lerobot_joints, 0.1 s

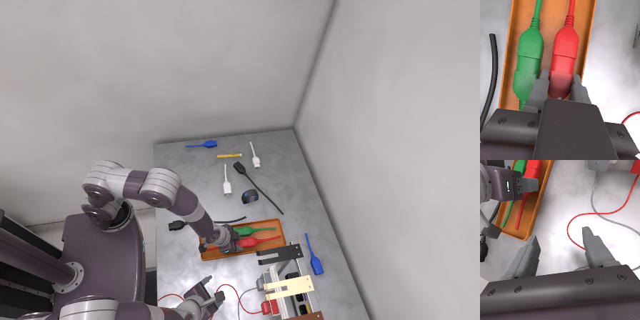R joints 1 -19 63 116 -69 -27 -131, 370 -102 921, 46 41 -79, 44 -87 -20, 66. L joints -22 23 45 93 51 -14 -32, 487 60 836, 49 0 -87, -2 -100 -1, 34. Torso joints 680. Base. Camera 364 -268 1905, 16 56 -82, 98 -19 6
{"right_j1.pos": 1.2, "right_j2.pos": -18.9, "right_j3.pos": 63.3, "right_j4.pos": 116.2, "right_j5.pos": -68.9, "right_j6.pos": -26.7, "right_j7.pos": -131.1, "right_grip.pos": 70, "left_j1.pos": -22.2, "left_j2.pos": 22.7, "left_j3.pos": 45.5, "left_j4.pos": 93.1, "left_j5.pos": 50.9, "left_j6.pos": -14.2, "left_j7.pos": -31.5, "left_grip.pos": 36, "t1.pos": 679.5, "forward.pos": 0.0, "left.pos": 0.0, "turn_left.pos": 0.0}

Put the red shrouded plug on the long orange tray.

{"right_j1.pos": 1.2, "right_j2.pos": -18.9, "right_j3.pos": 63.4, "right_j4.pos": 116.2, "right_j5.pos": -68.9, "right_j6.pos": -26.7, "right_j7.pos": -131.1, "right_grip.pos": 70, "left_j1.pos": -22.4, "left_j2.pos": 23.1, "left_j3.pos": 46.8, "left_j4.pos": 91.9, "left_j5.pos": 49.8, "left_j6.pos": -14.5, "left_j7.pos": -30.3, "left_grip.pos": 0, "t1.pos": 679.5, "forward.pos": -0.1, "left.pos": 0.0, "turn_left.pos": 0.0}
